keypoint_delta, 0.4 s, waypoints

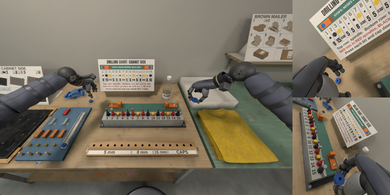R 267 364 397, 0 100 0, -71 0 70, 24, tips 16 27 124, 24 66 125, 6 66 125, -10 43 56, -22 42 51. L -361 421 520, 1 100 -1, 8 -1 -100, 49, tips 15 -15 124, 24 -79 126, 6 -78 126, -10 -40 66, -22 -39 60. Base. Camera 582, 0 66 75, 100 0 0

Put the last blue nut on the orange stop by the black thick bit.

R501500499489501511509500491t500517495i499492497m500492497r500500500l500500500 L425557555512501509481500494t500500500r500500500l500500500 B500500500
